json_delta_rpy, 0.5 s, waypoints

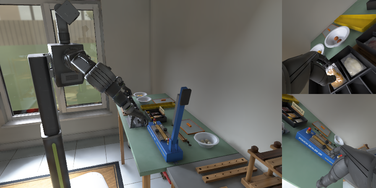R 344 -359 142, 0 0 -100, 94 -34 0, 74, tips 13 -4 105, 20 83 106, 6 83 105, -9 34 55, -18 33 50. L 618 360 52, -5 -2 -100, -98 20 4, 22, tips 13 -22 105, 20 -57 105, 5 -56 105, -8 -34 55, -18 -33 50. Base. Camera -105 -1188 652, 47 83 -32, 87 -50 -2

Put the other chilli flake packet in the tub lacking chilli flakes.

{"right": {"position": {"x": 0.0, "y": 0.0, "z": -0.1}, "thumb": {"thumb_x": 0.1, "thumb_y": 0.1, "thumb_z": 0.0}, "index": {"index_x": -0.1, "index_y": -0.1, "index_z": 0.0}, "middle": {"middle_x": 0.0, "middle_y": 0.2, "middle_z": 0.0}, "ring": {"ring_x": -0.1, "ring_y": 0.1, "ring_z": -0.8}, "little": {"little_x": 0.2, "little_y": 0.1, "little_z": 0.1}}, "left": {"position": {"x": 3.9, "y": -1.2, "z": 5.8}, "rotation": {"roll": 0.0, "pitch": -0.8, "yaw": 0.0}, "thumb": {"thumb_x": -0.1, "thumb_y": -0.1, "thumb_z": -0.1}, "index": {"index_x": 0.0, "index_y": 0.4, "index_z": -0.1}, "middle": {"middle_x": 0.0, "middle_y": -0.1, "middle_z": 0.0}, "ring": {"ring_x": -0.2, "ring_y": 1.0, "ring_z": 0.8}, "little": {"little_x": 0.2, "little_y": 0.0, "little_z": 0.1}}}
